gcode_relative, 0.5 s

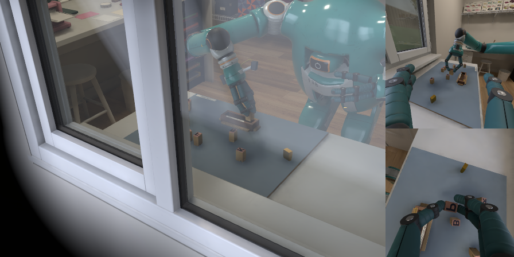R 546 -71 876, 4 53 -85, 95 24 20, 17, tips 0 -17 145, 12 16 145, -12 18 147. L 481 168 989, 33 -94 -7, -95 -32 -2, 126, tips 0 75 145, 12 -74 147, -12 -74 147. Camera 1596 551 1521, -67 -55 -50, -61 79 -5

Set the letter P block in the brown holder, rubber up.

T1 G91 G1 X-54.8 Y-95.5 Z-16.4 A0.1 B-0.8 C0.8 S0.1
T1 M100 (thumb) 0.0 -1.6 0.7
T1 M100 (index) 0.0 1.0 0.6
T1 M100 (middle) 0.0 1.3 0.2
